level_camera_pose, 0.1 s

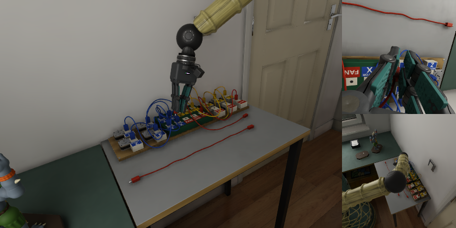R -7 307 650, -25 93 -25, -89 -32 -31, 10. Base. Camera 1174, -5 46 89, 99 11 0
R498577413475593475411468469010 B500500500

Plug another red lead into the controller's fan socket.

R504579417478597488412475459000
